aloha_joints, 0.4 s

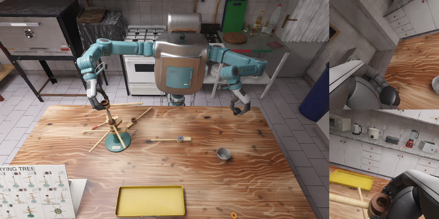R joints 128 59 -110 71 -65 57 -156, 618 -371 349, 5 46 -89, 99 -11 -1, 37, tips 16 20 124, 21 73 125, 4 71 125. L joints 107 50 -82 102 62 -115 102, 529 335 292, 0 0 -100, -50 -87 0, 33, tips 16 -22 125, 21 -71 126, 4 -69 125. Torso joints 291. Base. Camera 1215 3 979, -68 -7 -73, -11 99 0
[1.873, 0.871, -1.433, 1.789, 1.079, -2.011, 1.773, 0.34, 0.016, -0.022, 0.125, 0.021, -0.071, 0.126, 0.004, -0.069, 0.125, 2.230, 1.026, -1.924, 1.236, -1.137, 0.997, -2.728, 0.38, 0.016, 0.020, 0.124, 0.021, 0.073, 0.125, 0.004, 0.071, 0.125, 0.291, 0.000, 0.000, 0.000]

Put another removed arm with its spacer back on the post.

[1.873, 0.871, -1.433, 1.789, 1.079, -2.011, 1.773, 0.18, 0.018, -0.042, 0.120, 0.020, -0.056, 0.121, 0.004, -0.064, 0.124, 2.194, 1.052, -1.929, 1.280, -1.156, 0.948, -2.720, 0.22, 0.016, 0.031, 0.122, 0.021, 0.065, 0.123, 0.004, 0.067, 0.124, 0.291, 0.000, 0.000, 0.000]
